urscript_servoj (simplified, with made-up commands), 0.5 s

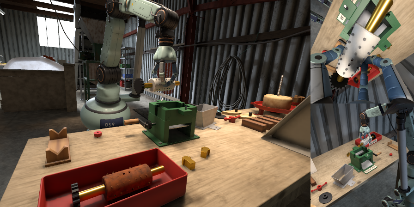R joints -16 5 98 -4 63 7, 430 116 246, 5 0 -100, 98 19 5, 36, tips 0 -55 146, 5 10 142, -6 10 142. Torso joints 158. Base. Camera 996 -246 314, -85 48 -22, 49 87 5
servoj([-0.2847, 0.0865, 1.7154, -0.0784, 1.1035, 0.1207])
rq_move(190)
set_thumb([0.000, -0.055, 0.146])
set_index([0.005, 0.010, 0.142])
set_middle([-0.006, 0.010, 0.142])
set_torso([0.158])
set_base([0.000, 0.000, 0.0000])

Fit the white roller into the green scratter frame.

servoj([-0.3832, 0.1846, 1.6984, -0.0996, 1.0287, 0.4215])
rq_move(217)
set_thumb([0.000, -0.009, 0.132])
set_index([-0.025, -0.014, 0.109])
set_middle([0.025, -0.014, 0.108])
